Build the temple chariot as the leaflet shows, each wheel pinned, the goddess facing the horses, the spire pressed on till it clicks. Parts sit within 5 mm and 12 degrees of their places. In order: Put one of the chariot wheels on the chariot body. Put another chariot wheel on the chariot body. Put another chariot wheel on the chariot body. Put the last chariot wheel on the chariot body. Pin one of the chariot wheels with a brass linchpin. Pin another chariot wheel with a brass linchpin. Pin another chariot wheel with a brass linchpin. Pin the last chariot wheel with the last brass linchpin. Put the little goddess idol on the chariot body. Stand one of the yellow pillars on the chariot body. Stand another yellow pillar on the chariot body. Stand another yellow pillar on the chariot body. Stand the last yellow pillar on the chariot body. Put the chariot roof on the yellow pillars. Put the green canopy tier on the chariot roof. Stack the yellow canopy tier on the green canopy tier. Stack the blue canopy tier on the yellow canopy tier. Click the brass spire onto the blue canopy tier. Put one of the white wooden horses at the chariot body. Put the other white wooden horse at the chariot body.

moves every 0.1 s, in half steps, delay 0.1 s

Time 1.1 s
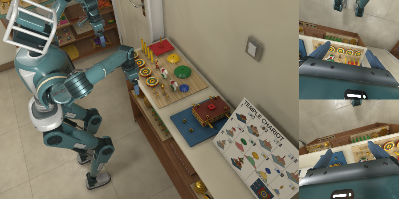C550 R454748482500600500457500590110e417677419 L411727550501600500458500591110e364683609

hold
R500496500 L500494500
R500482500e500482500 L500482500e500482500
R500464500e500464500 L500466500e500464500
R500452500e500456500 L500454500e500456500
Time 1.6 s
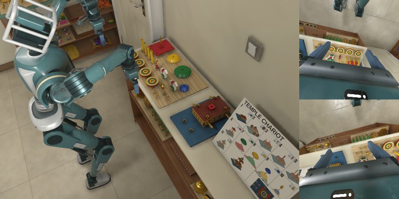C550 R454745482500600500457500590110e416675419 L411724550501600500458500591110e364682608

R500450500e498456501 L500450500e499456498
R500454500e498458501 L500454500e499458498
R500460500e500460500 L500460500e500460500
R500462500e502460499 L500462500e500460500
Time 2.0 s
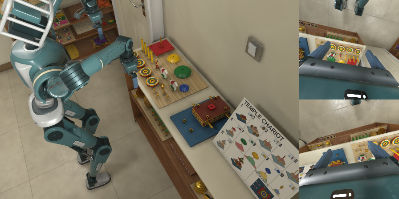C550 R454735482500600501457500590110e416666419 L411713550501600500458500591110e364672608

R500462500e502460499 L500462500e500460500
R500470500e502462501 L500470500e501462502
R500484500e502474501 L500484500e501476502
hold
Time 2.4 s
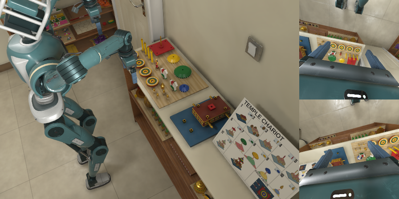C550 R454728482500600500457500590110e416657419 L411706550501600500458500591110e364663608

hold
R500500500
hold
hold
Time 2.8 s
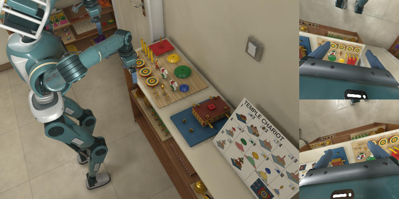C550 R454728482500600500457500590110e417656419 L411706550501600500458500591110e364662609

B500499500
B501497500
B502495499
B503492499
B504490499
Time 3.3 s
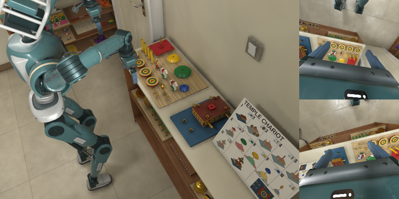C550 R454728481500600500457500590110e417656418 L412706549501600500458500591110e365662608

B504488498
B505486498
B506483498
B507481498
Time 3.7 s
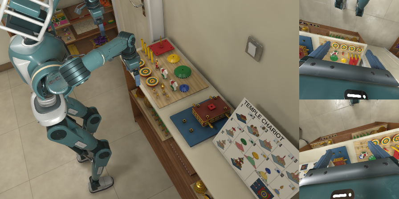C550 R458728477500600500458500591110e421656414 L416706545501600500458500591110e369662604

B508479497
B508477497
B509475496
B509473496
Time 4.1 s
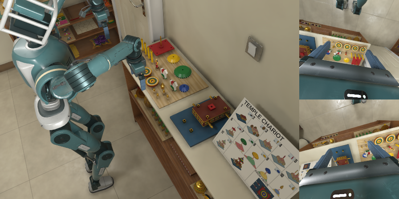C550 R465728469500600500459500591110e427656406 L423706538501600500459500591110e377662597

B510471496
B511470496
B512469496
B512467496
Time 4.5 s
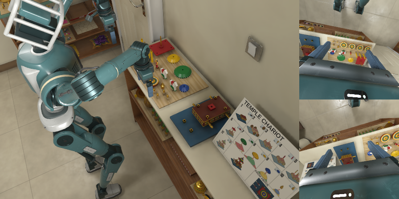C550 R473728458500600500460500592110e435656396 L432706527501600500460500592110e387662587

B512465496
B512464495
B513464495
B513463495
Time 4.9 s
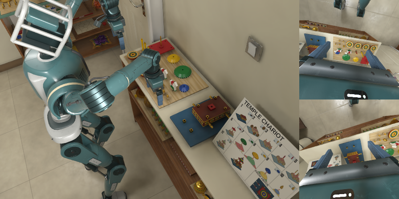C550 R484728445500600500461500592110e444656383 L444706514501600500461500592110e399662575

B514462495
B514460495
B514460495
B514460495
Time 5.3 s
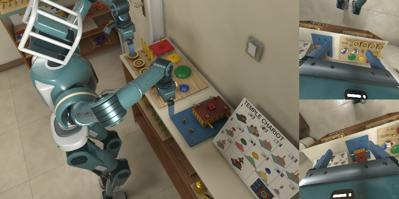C550 R495728430500600500462500593110e455656369 L456706500501600500463500593110e413662561

B514460494
B514459494
B514460495
B515460495
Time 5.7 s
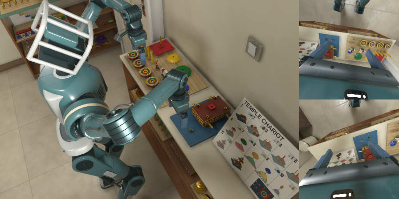C550 R507728414500600500464500593110e466656353 L469706485501600500464500593110e427662546

B515460495
B514461495
B513461495
B513462495
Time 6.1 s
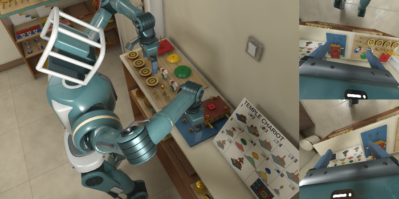C550 R519728398500600500465500594110e477656338 L482706470501600500466500594110e440662532

B513463495
B513464495
B513465495
B512466495
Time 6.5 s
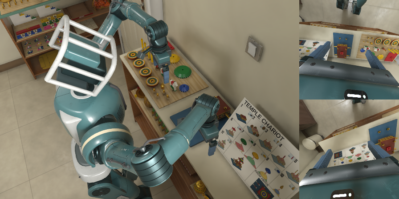C550 R529728383500600500467500594110e486656324 L494706455501600500467500594110e453662518

B511468496
B511469496
B511471496
B510473496
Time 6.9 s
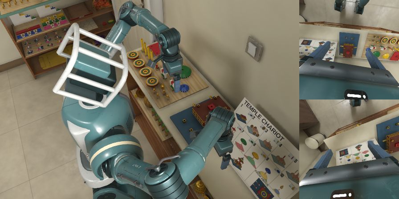C550 R538728369500600500468500595110e494656311 L504706442501600500468500595110e464662505

B509475497
B508476497
B508478497
B507480497
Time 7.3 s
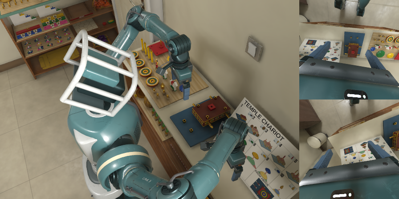C550 R545728359500600500469500595110e501656301 L512706432501600500469500595110e472662496

B506482498
B505485498
B505487498
B504489499
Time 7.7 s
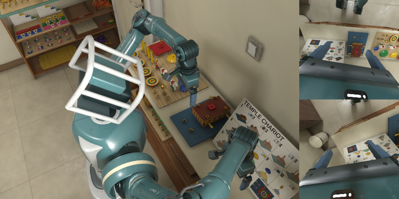C550 R550728351500600500470500595110e505656293 L517706424501600500470500595110e478662489

B503491499
B502494499
B502496499
hold
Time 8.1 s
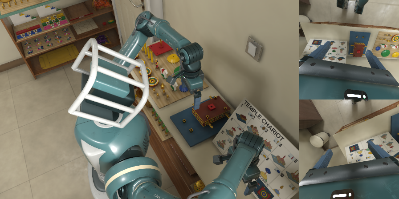C550 R553728347500600500470500595110e507656290 L520706421501600500470500596110e481662485

hold
hold
hold
hold
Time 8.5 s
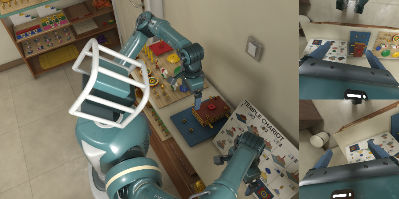C550 R553728347500600500470500595110e508656289 L520706420501600500470500596110e481662485

hold
hold
L501502498498500501500
L503506495494500500500
L504512491490500501500
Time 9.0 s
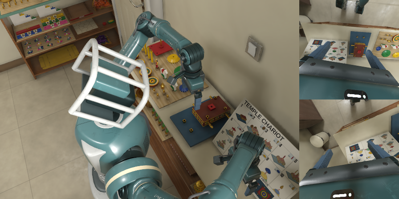C550 R553728347500600500470500595110e508656289 L520706420501600499470501596110e482662485

L506516486484498503500
L510518483480498502500
L511520480476498503500
L510524476471496502500e510546526
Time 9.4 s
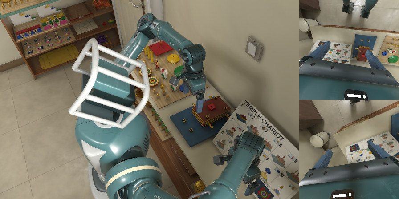C550 R553728347500600500470500595110e508656289 L522710417500599486470513594110e483666487

L511526474468494503500
L514524471464494504500
L516522468457490504500
L518522470456488505500e500572535
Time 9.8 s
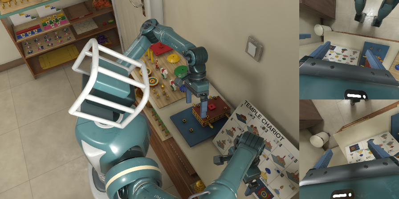C550 R553728347500600500470500595110e508656289 L525715410498592461465536587110e484677493

L519520474456484505500e497578534
L525516478454480505500
L528512482452478506500
L530512489449474504500e473582535
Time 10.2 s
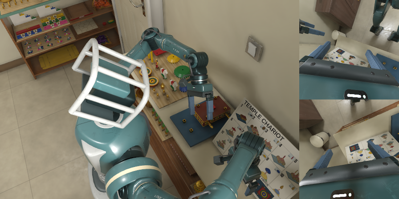C550 R553728347500600500470500595110e508656289 L529719405502573432453561564110e483692500

L533512499450470506500e468586532
L538512510450466506500e460586528
L542512521450462506500e451582526
L541516534454460507500e445570524
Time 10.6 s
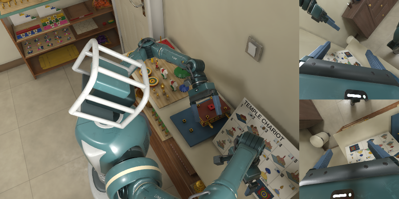C550 R553728347500600500470500595110e508656289 L537722405519543412440576524110e477710507

L541522547457458508500e440566522
L539524557460454507500e435560519
L535532569462452507500
L530540581465450508500
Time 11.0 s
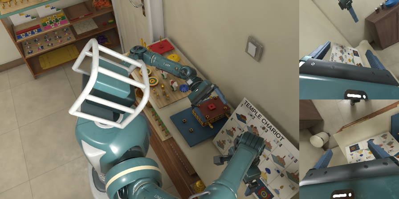C550 R553728347500600500470500595110e508656289 L545727416547517413435573479110e464725512

L525550595469446509500
L515562610473442514500
L503580634473436520500
L486598660474432526500e402484514
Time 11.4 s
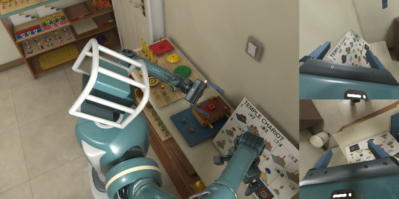C550 R553728347500600500470500595110e508656289 L549739439578505437447559439110e446732515

L466608676473432531500e406456515
L443600679473434529500e417434514
L426584677476438524500e426426509
L415564666478444517500
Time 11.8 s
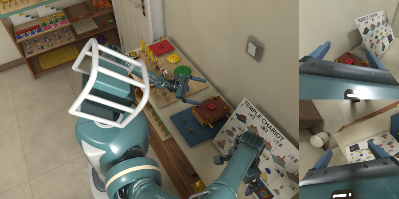C550 R553728347500600500470500595110e508656289 L540760477597515480476534409110e426724518

L406546656478448510500
L398528644479450506500
L395512632481454499500
L396500617486460496500e458438485
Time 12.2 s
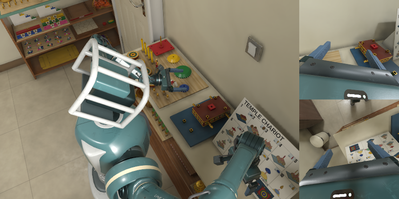C550 R553728347500600500470500595110e508656289 L518769509597521515511518402110e413708517

L395490605488464493500e459444481
L403480588489468491500
L409476574493472490500
L420474561495476489500
